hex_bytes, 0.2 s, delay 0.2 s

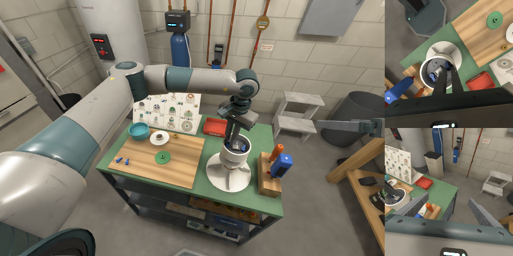R 485 359 370, -18 63 75, 98 11 14, 128. L 153 493 408, 0 100 0, -75 0 67, 13. Base. Camera 705, 0 72 70, 100 0 0

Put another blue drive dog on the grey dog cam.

8008008008008008000007FF7FF8007F080F800C7A800800800
